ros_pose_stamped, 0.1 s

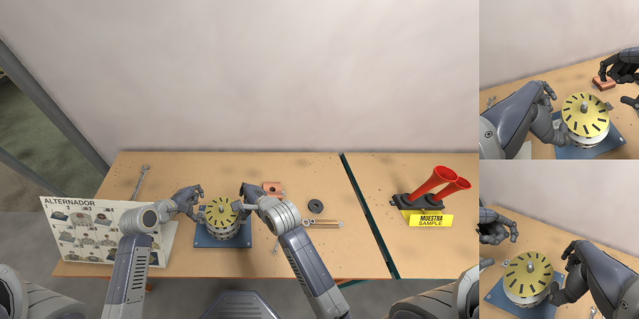R 419 -1 197, 5 40 -91, 100 1 6, 33, tips 16 14 110, 15 80 110, 7 43 74, -10 40 66, -21 39 59. L 415 131 192, 5 -48 -88, -100 -1 -5, 34, tips 16 -13 110, 15 -80 110, 7 -43 74, -10 -40 66, -22 -39 60. Base. Head 0 50. Camera 109 0 810, 64 0 -77, 0 -100 0
right_pose: {position: {x: 0.4188, y: -0.0010, z: 0.1972}, orientation: {x: -0.684, y: -0.699, z: -0.165, w: 0.126}}
right_gripper: {position: 0.0332}
right_thumb: {thumb_x: 0.0156, thumb_y: 0.0136, thumb_z: 0.1095}
right_index: {index_x: 0.0152, index_y: 0.0801, index_z: 0.1102}
right_middle: {middle_x: 0.0065, middle_y: 0.0433, middle_z: 0.0740}
right_ring: {ring_x: -0.0096, ring_y: 0.0404, ring_z: 0.0659}
right_little: {little_x: -0.0215, little_y: 0.0390, little_z: 0.0594}
left_pose: {position: {x: 0.4146, y: 0.1305, z: 0.1921}, orientation: {x: 0.683, y: -0.687, z: 0.191, w: 0.157}}
left_gripper: {position: 0.0337}
left_thumb: {thumb_x: 0.0156, thumb_y: -0.0130, thumb_z: 0.1096}
left_index: {index_x: 0.0152, index_y: -0.0803, index_z: 0.1104}
left_middle: {middle_x: 0.0066, middle_y: -0.0431, middle_z: 0.0737}
left_ring: {ring_x: -0.0098, ring_y: -0.0403, ring_z: 0.0659}
left_little: {little_x: -0.0216, little_y: -0.0388, little_z: 0.0596}
base: {forward: 0.0000, left: 0.0000, turn_left: 0.000}
head: {pan: 0.001, tilt: 0.872}

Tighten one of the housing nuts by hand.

right_pose: {position: {x: 0.4189, y: -0.0009, z: 0.1973}, orientation: {x: -0.684, y: -0.699, z: -0.165, w: 0.126}}
right_thumb: {thumb_x: 0.0163, thumb_y: 0.0131, thumb_z: 0.1093}
right_index: {index_x: 0.0149, index_y: 0.0800, index_z: 0.1102}
right_middle: {middle_x: 0.0066, middle_y: 0.0433, middle_z: 0.0741}
right_ring: {ring_x: -0.0096, ring_y: 0.0404, ring_z: 0.0661}
right_little: {little_x: -0.0212, little_y: 0.0390, little_z: 0.0598}
left_pose: {position: {x: 0.4148, y: 0.1335, z: 0.1892}, orientation: {x: 0.700, y: -0.678, z: 0.174, w: 0.143}}
left_gripper: {position: 0.0198}
left_thumb: {thumb_x: 0.0171, thumb_y: -0.0236, thumb_z: 0.1065}
left_index: {index_x: 0.0168, index_y: -0.0697, index_z: 0.1078}
left_middle: {middle_x: 0.0066, middle_y: -0.0431, middle_z: 0.0738}
left_ring: {ring_x: -0.0098, ring_y: -0.0407, ring_z: 0.0653}
left_little: {little_x: -0.0214, little_y: -0.0388, little_z: 0.0596}
base: {forward: 0.0002, left: -0.0002, turn_left: 0.000}
